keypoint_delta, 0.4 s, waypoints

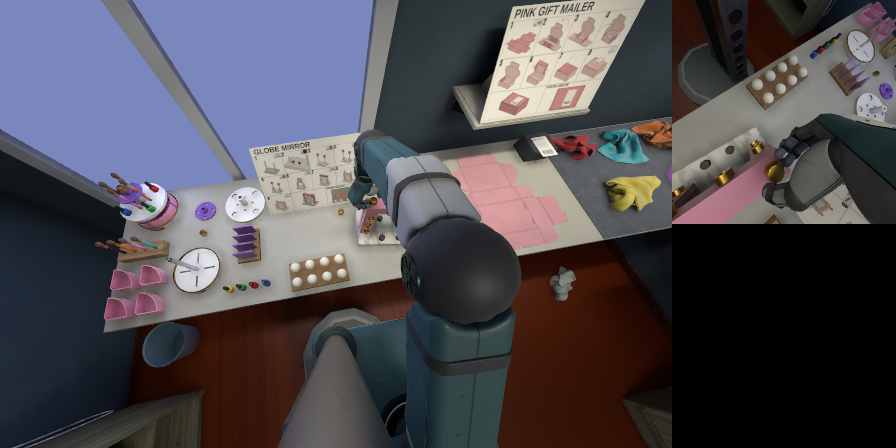R 116 629 350, 57 80 20, -76 60 -26, 33, tips 15 22 124, 24 70 125, 6 70 126. Base. Head 80 67. Camera 913, 0 92 39, 100 0 0

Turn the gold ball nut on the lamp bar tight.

R547502453390498617438503558t500500500i500500500m500500500 B500500500 E500500
